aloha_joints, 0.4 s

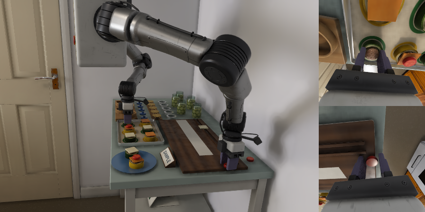R joints 74 51 -122 94 -107 47 -128, 445 -342 29, 0 -1 -100, 2 -100 0, 35. L joints 51 38 -128 135 -158 78 -69, 135 162 37, -1 -1 -100, -10 -99 1, 32. Torso joints 600. Base. Camera -38 -1059 495, 26 92 -29, 96 -26 4
[0.882, 0.669, -2.240, 2.352, -2.762, 1.353, -1.209, 0.34, 1.290, 0.885, -2.135, 1.634, -1.875, 0.826, -2.239, 0.37, 0.600, 0.000, 0.000, 0.000]

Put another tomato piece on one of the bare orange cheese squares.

[0.878, 0.663, -2.240, 2.349, -2.768, 1.366, -1.205, 0.46, 1.288, 0.884, -2.135, 1.632, -1.875, 0.825, -2.239, 0.30, 0.600, 0.000, 0.000, 0.000]
